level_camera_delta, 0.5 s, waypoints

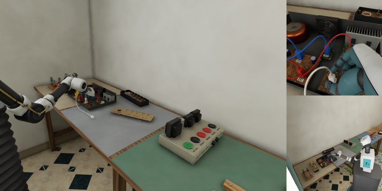R -412 456 1115, -45 80 40, 69 3 72, 10, tips 15 29 124, 15 64 126, 6 44 74, -10 40 66, -22 39 60. Base. Camera 522, 2 35 94, 100 -5 0

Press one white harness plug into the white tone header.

R500501500500500500490t499509501i500495500m500500500r500500500l500500500 B500500500
